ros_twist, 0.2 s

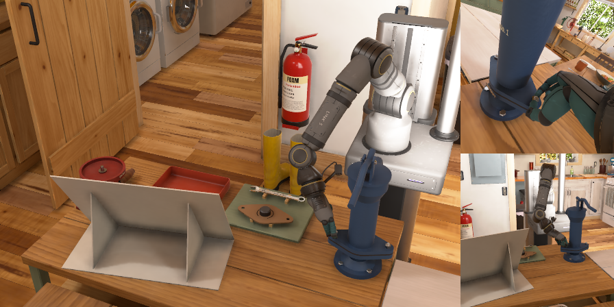R 511 -40 74, -8 36 -93, 92 38 6, 3, tips 15 26 90, 16 48 91, 6 37 55. Base. Camera 1649 198 1035, -77 -36 -53, -41 91 -2

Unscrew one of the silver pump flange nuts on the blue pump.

twist: {linear: {x: -0.001, y: 0.005, z: 0.002}, angular: {x: 0.45, y: 0.02, z: 1.61}}
gripper: {position: 0.001}
thumb: {thumb_x: 0.002, thumb_y: 0.005, thumb_z: 0.000}
index: {index_x: 0.000, index_y: -0.007, index_z: -0.004}
middle: {middle_x: 0.000, middle_y: 0.005, middle_z: -0.003}
cmd_vel: {linear: {x: 0.000, y: 0.000}, angular: {z: 0.00}}
